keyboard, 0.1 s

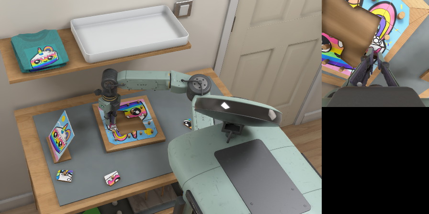R -99 1416 1295, 0 100 0, -65 0 -76, 9. Base. Camera 1463, 7 71 70, 100 -9 0

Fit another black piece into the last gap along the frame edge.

> z15
